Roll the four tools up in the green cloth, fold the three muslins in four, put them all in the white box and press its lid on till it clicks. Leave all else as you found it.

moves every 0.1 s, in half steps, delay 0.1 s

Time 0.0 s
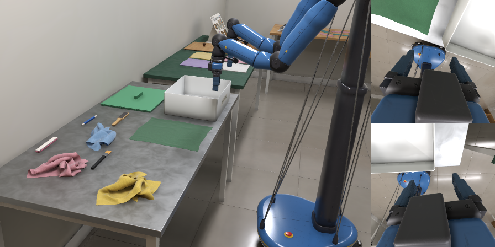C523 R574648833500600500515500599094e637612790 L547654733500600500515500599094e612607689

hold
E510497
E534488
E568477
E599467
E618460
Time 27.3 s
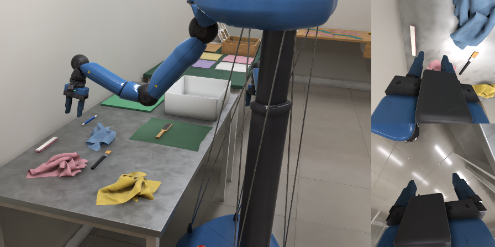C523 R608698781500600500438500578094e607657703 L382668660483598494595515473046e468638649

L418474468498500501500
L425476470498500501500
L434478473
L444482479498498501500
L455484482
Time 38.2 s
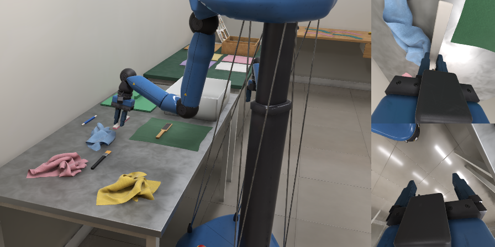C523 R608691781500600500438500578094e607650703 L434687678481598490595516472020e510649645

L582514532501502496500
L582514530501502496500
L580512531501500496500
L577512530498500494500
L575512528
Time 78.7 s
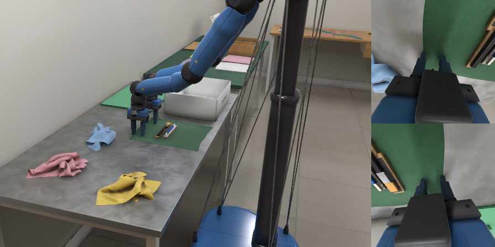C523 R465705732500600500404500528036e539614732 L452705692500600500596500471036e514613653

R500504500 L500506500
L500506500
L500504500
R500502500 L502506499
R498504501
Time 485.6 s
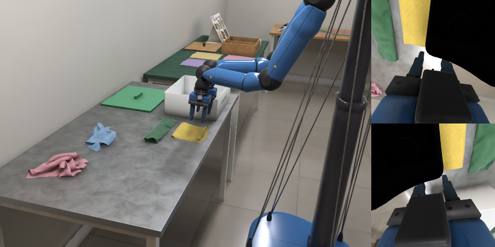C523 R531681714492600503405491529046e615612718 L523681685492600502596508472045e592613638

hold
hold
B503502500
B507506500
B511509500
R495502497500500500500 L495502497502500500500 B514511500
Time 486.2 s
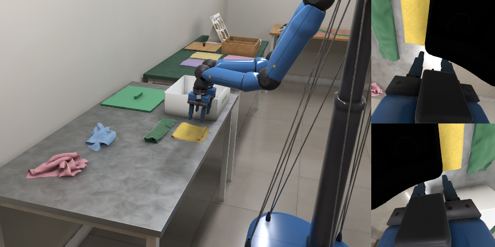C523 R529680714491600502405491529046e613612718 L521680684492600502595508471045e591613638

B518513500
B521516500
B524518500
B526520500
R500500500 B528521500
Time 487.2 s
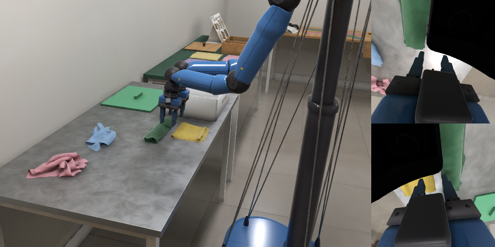C523 R495681701491600502405491529046e581612706 L486681671492600502596508472045e558613626

B535527500
B534526500
B534526500
B533525501
B532524501
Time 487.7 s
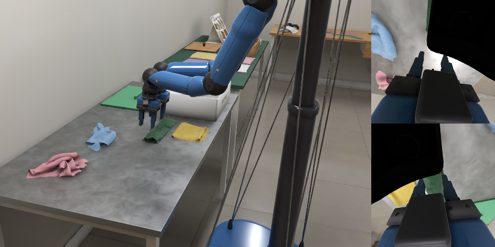C523 R472681692492600502405491529046e558612697 L463681663492600502596508472045e535613617

B530522500
B528521499
B525519500
B522517500
B519515500
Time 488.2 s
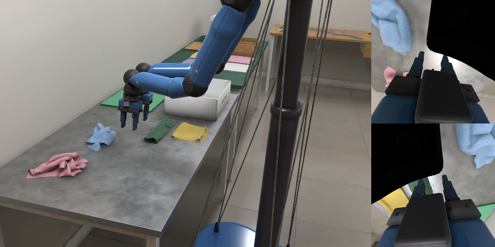C523 R453681685492600502405491529046e539612690 L445681656492600502596508472045e516613610

B517513500
B513510500
B509507500
B506504500
hold
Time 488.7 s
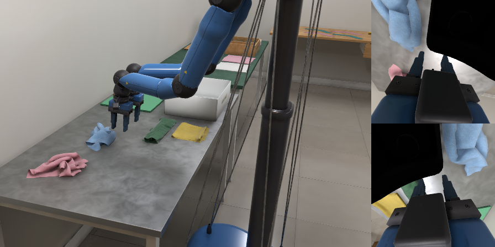C523 R445681682492600502405491529046e529612686 L436681652492600502596508472045e507613606

hold
hold
L502498500
hold
hold
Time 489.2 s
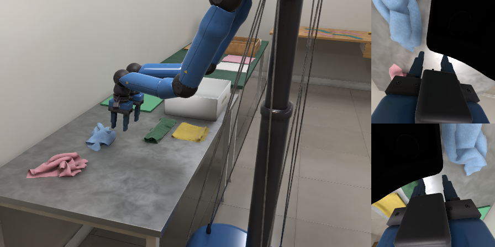C523 R445681682491600502405491529046e529612686 L436681653492600502596509472045e506613606

hold
hold
hold
hold
hold
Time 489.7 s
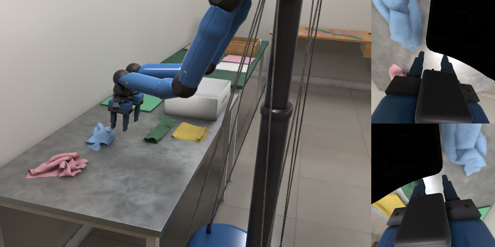C523 R445681682491600502405491529046e529612686 L436681653492600502596508472045e506613606

R500498500e502508500 L500498500e500508500
Re502516500 Le502516500
Re502520500 Le502520498
Re502524500 Le502524500
Re502528500 Le500528500
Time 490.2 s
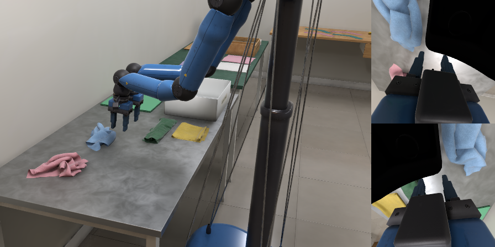C523 R444681682491600502405491529046e529615686 L436681653492600502596509472045e506616606

Re500532500 Le500532500
Re500534500 Le500534500
R500498500e500538500 Le500538500
Re498540500 L500498500e498540500
Re496540501 Le496540503
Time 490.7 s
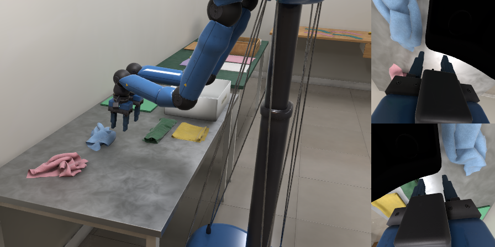C523 R445680682491600502405491529046e529624686 L436681653492600503595509472045e506625606

Re496538499 Le496538503
Re494536499 Le494536503
Re494536499 Le494536503
Re492536499 Le495536505
Re492536499 Le493536505
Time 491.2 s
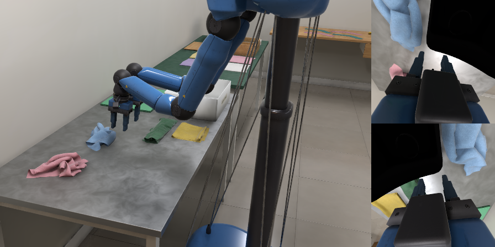C523 R445680682491600502405491529046e528635686 L436680653492600503595509472045e505636606

R500500500e492536499 Le493536505
Re490536500 L500500500e493536505
Re492530499 Le493530505
Re492524499 L500500500e493524505
R500500498e494518499 Le494518503
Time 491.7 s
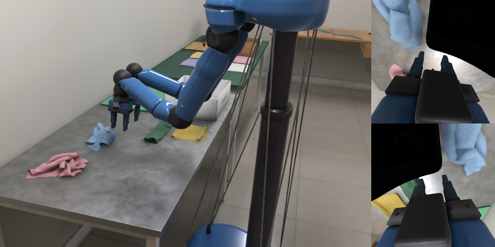C523 R445680682491600502405491529046e526645686 L436680653492600503595509472045e504645608

Re496514499 Le496514503
R500502500
Re498506500 L500502500e498506500
hold
hold
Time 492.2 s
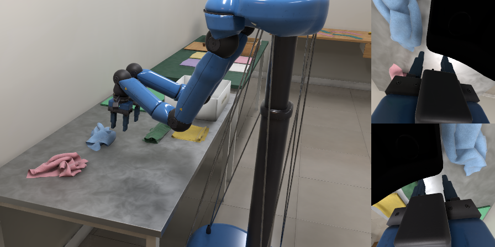C523 R445681682491600502405491529046e525648686 L436681653492600502596508472045e502649608

hold
hold
R485504510500498498497 L489504498500504500497
R469508523500494498495 L475508498500508498495
R454510531500492498500 L463512498497512496500
R443514539499492496500 L455514497497516496500
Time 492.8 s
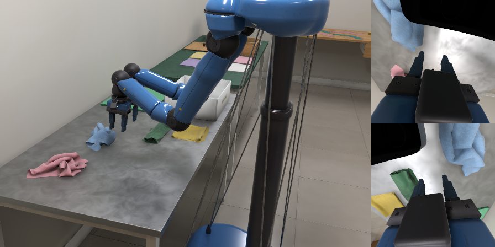C523 R441682684493600502404492527046e522647687 L433681652493600503595508469045e501648609

R436516546499490496494 L449516496497518496500
R433516549499488496495 L446518494497518496495
R433516549499488496500 L446516494499518496500
R434516547499490496500 L449516496499518496500
R440514542499490496500 L453514495498516498500
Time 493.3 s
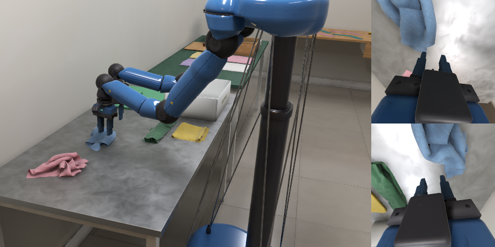C523 R424686697497600501401497517036e505634692 L419686651498600501588503453035e489641612

R447512537500492498496 L461512496498514498496
R462508526500494500500 L471508496500510498500
R476502518500496500500 L481504497500506500500
R489500508
hold
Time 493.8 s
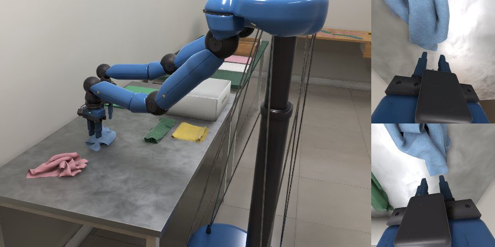C523 R411689705501600500401501510032e489615697 L409689650500600500582500443031e481634614

hold
hold
hold
hold
R500498500
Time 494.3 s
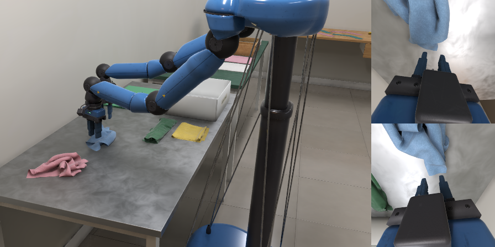C523 R411689706500600500401500510032e489614697 L409689650500600500582500443031e481634614

Re504514499 L500498500e498506500
Re506528499 Le496516501
Re506536499 Le496522501
R500498500e506538499 Le496526503
Re504542499 Le494530503
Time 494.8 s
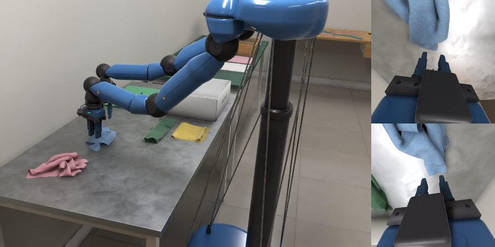C523 R411689706500600500401500510032e490619697 L409689650500600500582500443031e480637614

Re502542500 Le494532503
Re502540500 Le494532503
Re500534500 Le494528503
Re500528500 L500500500e494524503
R500500500e498522500 Le494518503
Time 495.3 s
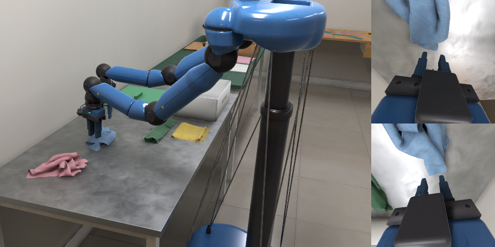C523 R411689706500600500401500510032e491630697 L409689650499600500582500443031e479646614

Re498516500
L500500500
hold
hold
L502500500
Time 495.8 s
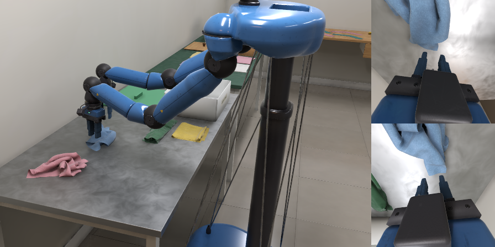C523 R411689706500600500401500510032e490634697 L409689650500600500582500443031e478649615

hold
hold
R498500498 L497500509500498500500
R494500499 L491500518500492500500
R492498499 L484498529500486500500
R490498500500502500500 L481498535500482498500
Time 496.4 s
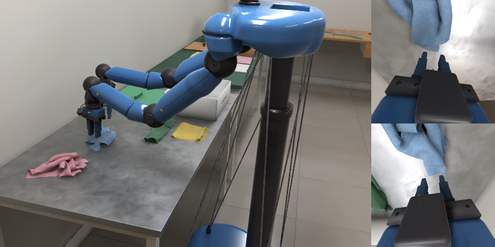C523 R410689706500600500401500510032e490633697 L408689652500600500584500445031e478648616

R488498500 L480496540500482500500
R486496500 L480496540500482500500
R490498500 L485496531500484500500
R492498499 L489496520500490502500
R498498498500502500500 L494498511502494502500
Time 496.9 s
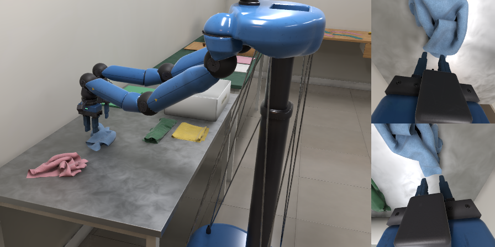C523 R407689706500600500401500511032e486627697 L403689662501600499592499460031e471637622

hold
L500500500500500500500
hold
R500500502
R500508502e502508500 L500506500e500506500
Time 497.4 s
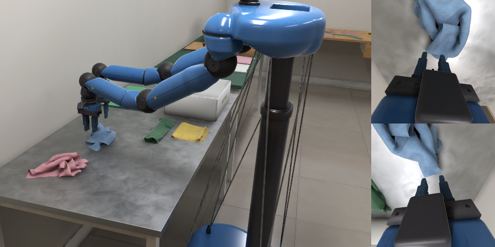C523 R406689705500600500401500512032e486626697 L402689663500600500593500463031e471636623

R500520500e502522500 L500520500e500520500
R500532500e502536500 L500530500e500534500
R500532500e500536500 L500532500e500536500
R500524500e500526500 L500524500e500526500
hold
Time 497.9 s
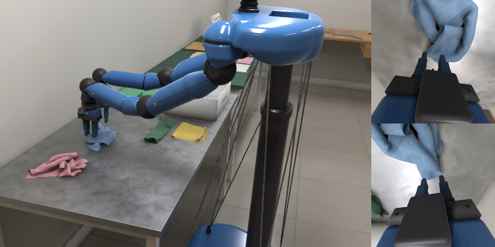C523 R406696706500600500401500512032e486633697 L402696663500600500593500463031e471642623

hold
hold
hold
hold
R498510500 L500510500
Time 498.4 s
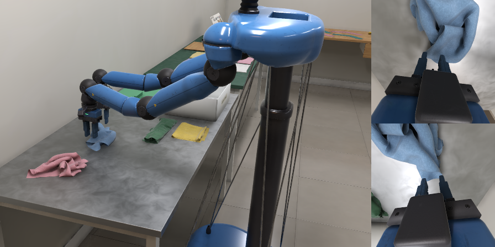C523 R407696706500600500401500512032e486634697 L402696663500600500593500463031e471643623

R498522498 L502520500
R498528498 L502526500
R498532498 L502528498
R498528498 L502524498
R498518498 L502518498
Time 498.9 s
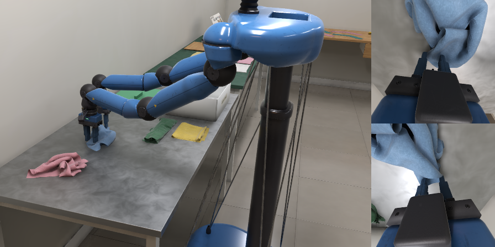C523 R406703705500600500401500512032e484630697 L402702663500600500593500463031e471644623

R500508500 L500510500
R500502500
hold
hold
L502500500500498500500
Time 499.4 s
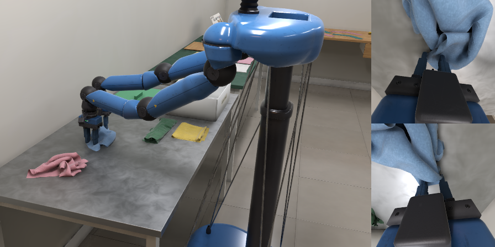C523 R406705705500600500401500512032e483627697 L402704663500600500593500463031e471644623

R500502500 L502502500
R500504500 L500504500
L500506500
L500506500
R502504500 L500508500
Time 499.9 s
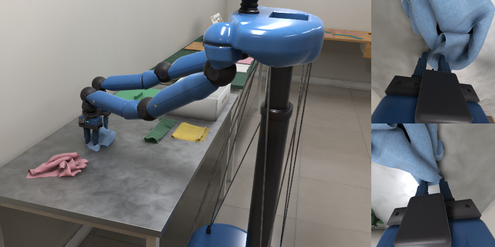C523 R406705705500600500401500512031e482626697 L402705663500600500593500463031e471644623

R502504500500500500490 L500508500500500500490
R500504500500500500490 L500508500500500500490
R498506500500500500490 L500508500500500500490
R498506500500500500490 L500506500500500500490
R498504500500500500490 L500506500500500500490
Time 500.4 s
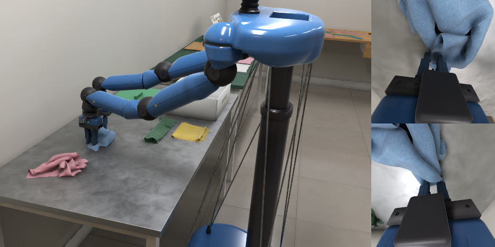C523 R406705705500600500401500512022e482626697 L402705663500600500593500463022e471644623

R498506500500500500490 L500508500500500500490
L500508500500500500490
L498506500500500500494
R500504502500500500494 L498506500500500500495
R500506502500500500494
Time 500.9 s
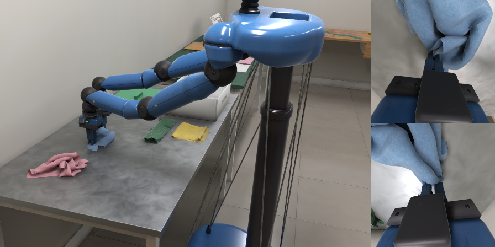C523 R406705705500600500401500512012e482625697 L402705663500600500593500463004e471644623

R500506500500500500494 L500508498
hold
hold
L500506500
hold
L500508498
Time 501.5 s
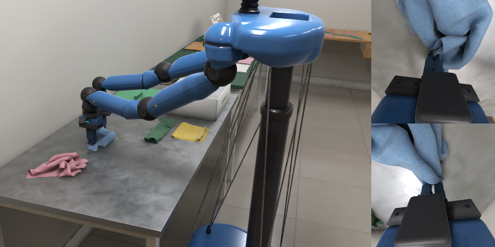C523 R406705705500600500401500512012e483626697 L402705663500600500593500463004e471644623

hold
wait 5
R500504500
hold
R500506500
hold
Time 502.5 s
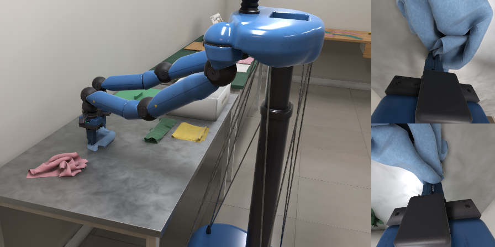C523 R406705705500600500401500512008e483627697 L402705663500600500593500463004e471644623

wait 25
L500510500
hold
L500508498
hold
hold
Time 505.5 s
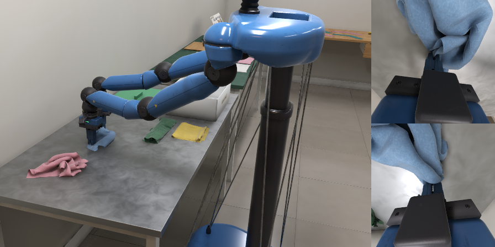C523 R406705705500600500401500512008e483626697 L402705663500600500593500463004e471644623

hold
R500496502500500502500 L497500496500500502500
R503484506503502506500 L497488494501500504500
R509474507503504508500 L497474492503500508500
R511464506502504510500 L494462491504498510495
R511456506504504512495 L496456488504498512500
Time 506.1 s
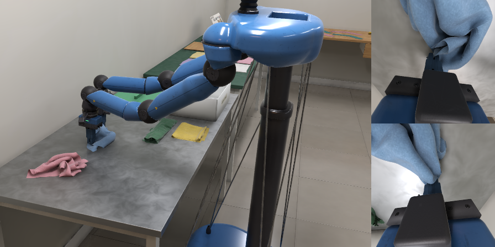C523 R406702706496600501401496513003e488638697 L402702662497600501593503463003e473647621

R511454508504504512500 L494454489504498512500
R511454508504504512500 L494458487504498512500
R511456508504506510500 L492458489504498512500
R509462507502506510500 L494462491502498510500
R507466507501504508500 L495466493501498508500
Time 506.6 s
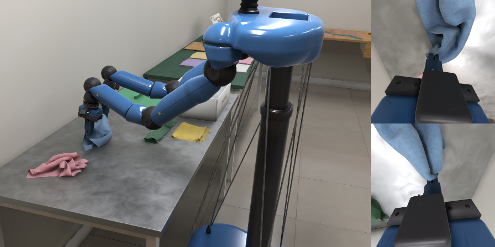C523 R409690708485599505403485517002e496649697 L400690659485599505593515466002e476652618

R507476505501502506500 L497474494503500506500
R505484503501502504500 L497484496503500504500
L498494498
R500498500
hold
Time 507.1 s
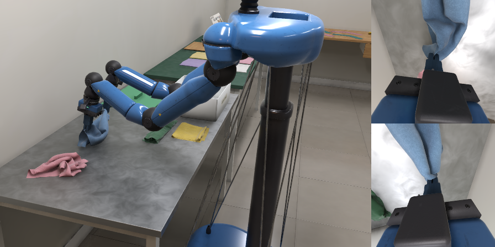C523 R411684709480598506404480520002e498651697 L399684658481598506592520467002e476653618

hold
L502498500
hold
hold
R502498500500500502500
R512494500501502504500 L505494493501498504500
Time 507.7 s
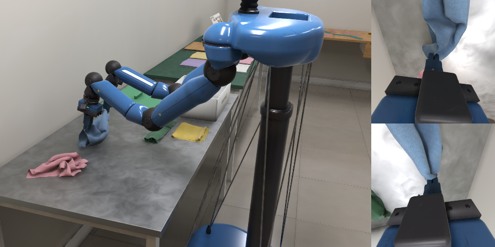C523 R411684709480598506404480520002e498651697 L399684658481598506592520467002e477653618

R522490499501506508500 L510486484503496508500
R532484499502508510500 L513482478504494510500
R536482498502510512500 L514480475504494512500
R530484499502508510500 L513484480504496510500
R522490499501506506500 L508488487503496506500
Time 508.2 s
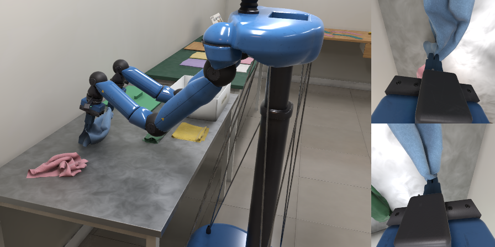C523 R417681709473596508407472525002e505658696 L401681653473596508591528471002e481659615

R510496498 L503494493501498504500
R502500500
L500500500500500500500
hold
R500498500500500502500
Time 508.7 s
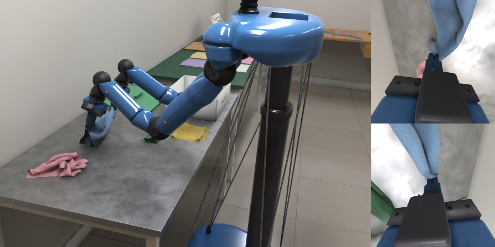C523 R420679709471595509409469527002e507661695 L403679652470595509591531472002e483661613

hold
R500494500e500494500 L500494500e500494500
R500486500e500484500 L500484500e500486500
R502476500e500476500 L500476500e500476500
R502466500e500468500 L502468500e500468500
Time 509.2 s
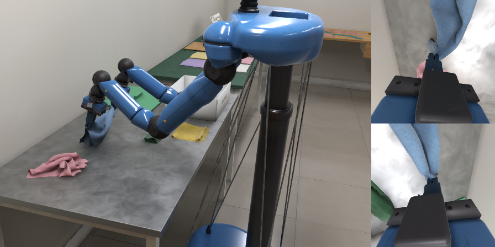C523 R420678709470595509409468527002e508660695 L403678652470595509591531472002e483659613

R502458500e498460500 L502458500e500462500
R500452500e496456501 L502450500e498458500
R500450500e496456501 L500450500e498458500
R500454500e498458500 L500454500e498458500
R500458500e500458500 L500458498e500460500
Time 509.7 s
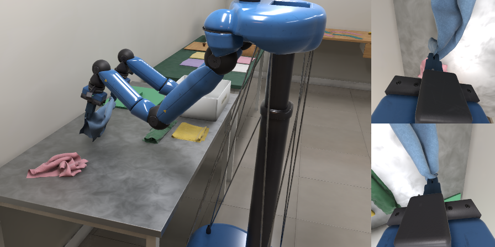C523 R420666709470595509409468527002e507649695 L403666652470595509591531472002e482648614

R502460500e500458500 L500460500e500460500
R502458500e500458500 L500460500e500460500
R500458500e498458500 L502458500e500460500
R500460500e500460500 L502460500e502460500
R502460500e500460500 L500460500e500460500
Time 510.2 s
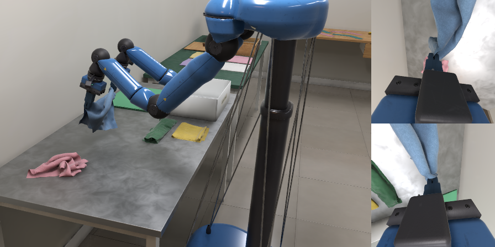C523 R420654709470595509409468527002e507637695 L403654651470595509591531472002e482637614

R502460500e500460500 L500460500e500460500
R500458500e498458500 L500458500e500460500
R500460498e500458500 L500460500e500460500
R500458498e500458500 L500458500e500460500
R500458500e500458500 L502458500e500460500
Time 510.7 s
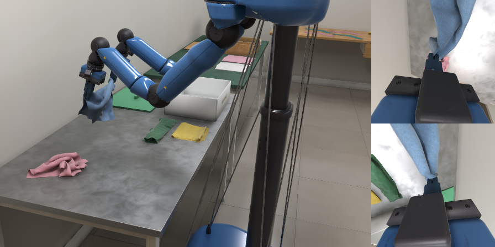C523 R420643709470595509409468527002e507626695 L402643652470595509591531472002e482625614

R500458500e500458500 L502458500e500460500
R502460500e500460500 L500460500e500460500
R502460500e500460500 L500460500e500460500
R500458500e500460500 L500458498e500460500
R500458500e498460500 L502458498e500460500
